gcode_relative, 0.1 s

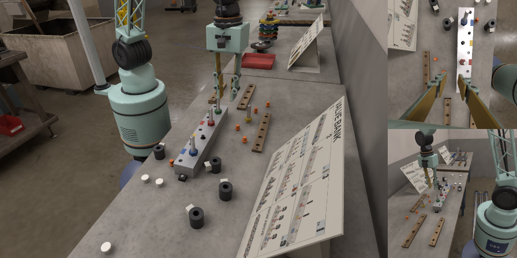R -111 -509 172, -1 0 -100, 10 99 0, 38. Base. Camera -866 -736 582, 72 36 -59, 40 -91 -7

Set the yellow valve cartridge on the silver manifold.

G91 G1 X11.4 Y-11.4 Z-1.3 A0.0 B-0.1 C7.8 S38.0
